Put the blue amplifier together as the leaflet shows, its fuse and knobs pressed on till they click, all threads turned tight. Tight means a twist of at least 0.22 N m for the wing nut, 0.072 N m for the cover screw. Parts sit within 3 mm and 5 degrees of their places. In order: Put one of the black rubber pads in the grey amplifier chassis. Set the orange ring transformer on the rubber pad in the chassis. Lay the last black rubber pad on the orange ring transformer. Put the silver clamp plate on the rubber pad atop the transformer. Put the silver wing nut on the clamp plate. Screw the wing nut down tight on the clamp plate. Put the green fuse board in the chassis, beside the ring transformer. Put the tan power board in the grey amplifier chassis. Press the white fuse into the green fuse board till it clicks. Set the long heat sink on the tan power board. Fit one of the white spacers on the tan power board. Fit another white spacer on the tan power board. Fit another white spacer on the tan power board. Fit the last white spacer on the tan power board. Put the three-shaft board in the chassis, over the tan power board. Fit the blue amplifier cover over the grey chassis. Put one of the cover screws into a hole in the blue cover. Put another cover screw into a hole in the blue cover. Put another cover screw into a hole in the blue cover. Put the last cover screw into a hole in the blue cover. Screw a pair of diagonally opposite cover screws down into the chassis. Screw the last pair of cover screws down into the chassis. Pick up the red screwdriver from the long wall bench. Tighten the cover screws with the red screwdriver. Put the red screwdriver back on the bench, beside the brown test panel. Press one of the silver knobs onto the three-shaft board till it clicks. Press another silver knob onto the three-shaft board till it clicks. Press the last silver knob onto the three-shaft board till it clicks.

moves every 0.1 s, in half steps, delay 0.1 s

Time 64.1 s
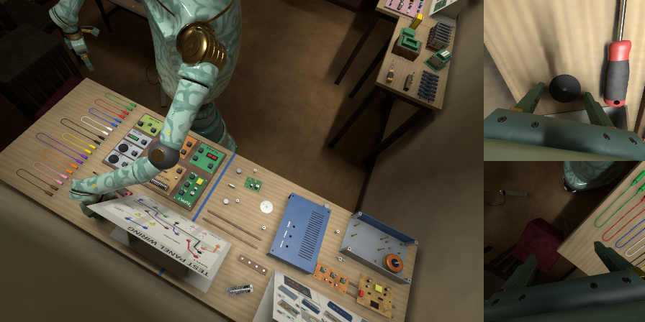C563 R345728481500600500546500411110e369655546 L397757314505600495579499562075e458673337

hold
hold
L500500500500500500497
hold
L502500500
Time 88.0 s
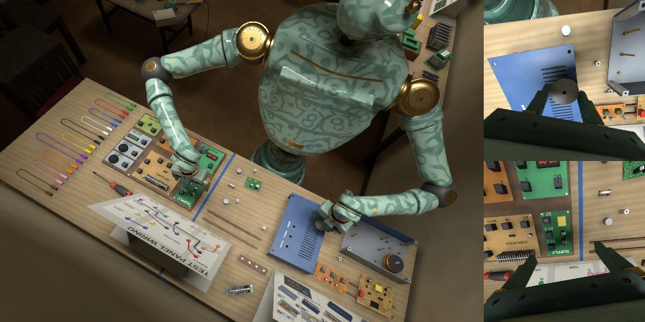C563 R474728335500600500594500467110e447655399 L604733299500600500569500428053e674670315

L598496458500494500500
L598496458500494498500
L597496456498494498500
L597498456498494500500
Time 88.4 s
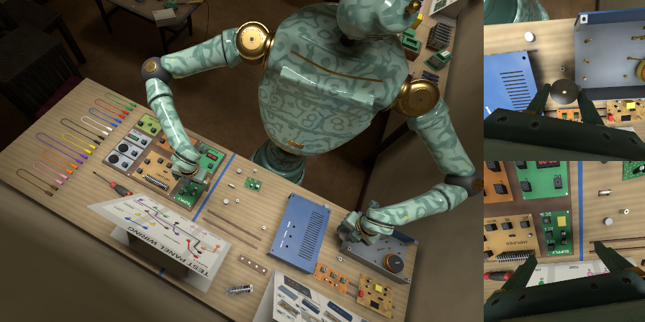C563 R474728335500600500594500467110e447655399 L625733290501600500572500431053e688660321

L599496456500494500500
L599496456500494500500
L599496456500494500500
L599496456498494500500
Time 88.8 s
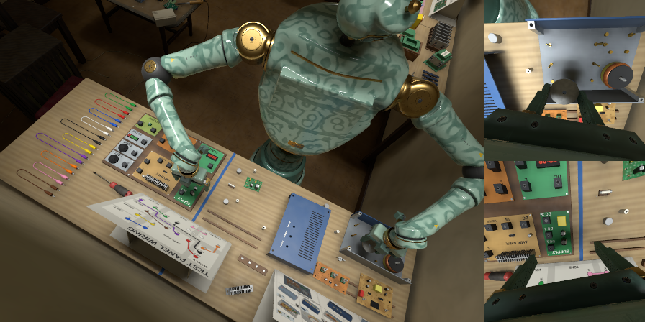C563 R474728335500600500594500467110e447655399 L646732280500600501575500434053e696652327

L598496458498494500500
L594502459
L586510462500496498500
L564520470500494498500
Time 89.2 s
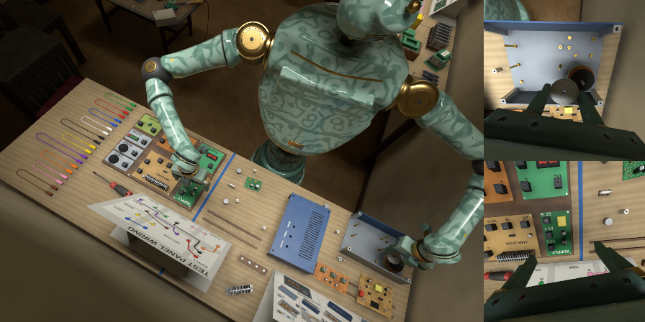C563 R475728335500600500594500467110e447655399 L666733272500600501577500437053e699649329

L537530484
L517528493
hold
L500502500
